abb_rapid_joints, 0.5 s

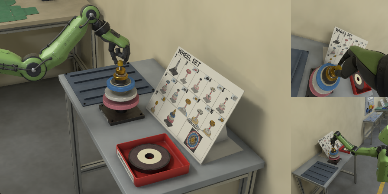R joints 62 32 68 -99 25, 640 -484 236, 2 0 -100, 66 -75 1, 7, tips 15 32 125, 15 65 126, 7 44 66, -10 42 58. Torso joints 628. Base. Camera -304 -1609 930, 60 62 -50, 73 -69 2
MoveAbsJ [62.5,31.6,68.5,-99.4,24.9], vmax, fine, tool0;
g_MoveTo 7.2;
Set_thumb [15.4,32.0,124.7];
Set_index [15.4,64.5,125.7];
Set_middle [6.6,43.9,65.7];
Set_ring [-10.0,42.1,58.4];
Set_torso [628.1];
Set_base [0.0,0.0,0.0];

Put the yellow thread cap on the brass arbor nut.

MoveAbsJ [61.7,31.5,68.7,-99.0,25.4], vmax, fine, tool0;
g_MoveTo 0.0;
Set_thumb [16.0,37.6,123.4];
Set_index [16.2,57.8,124.1];
Set_middle [6.7,44.3,65.6];
Set_ring [-10.0,42.0,58.5];
